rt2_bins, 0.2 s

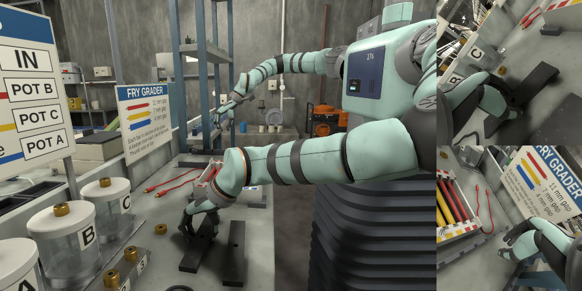R 488 -226 1043, 0 0 -100, 98 19 0, 16, tips 13 25 105, 18 53 105, 3 54 105. L 534 270 893, 0 0 -100, -98 20 0, 33, tips 13 -15 105, 18 -61 106, 4 -61 105. Base. Camera 460 731 1229, 6 -96 -26, -100 -5 -4

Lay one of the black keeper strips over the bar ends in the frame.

0 128 128 128 128 128 128 204 128 128 128 128 128 128 128 128 128 128 128 128 128 128 128 200 129 121 127 128 131 127 128 128 128 128 128 128
